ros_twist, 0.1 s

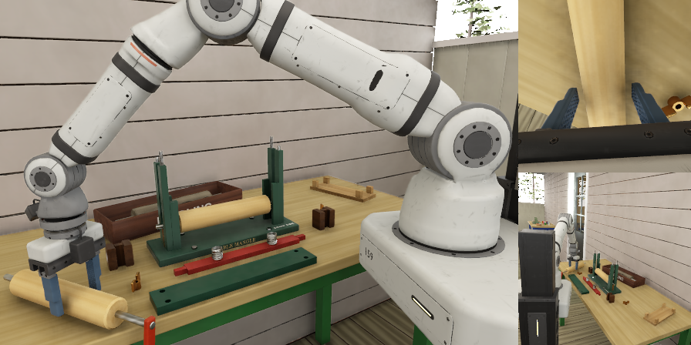R 683 -109 35, 0 0 -100, -56 -83 0, 66. Base. Camera 449 494 390, -15 -96 -24, -99 16 -2

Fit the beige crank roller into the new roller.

twist: {linear: {x: 0.003, y: -0.001, z: -0.019}, angular: {x: 0.00, y: 0.00, z: 0.00}}
gripper: {position: 0.066}
cmd_vel: {linear: {x: 0.000, y: 0.000}, angular: {z: 0.00}}
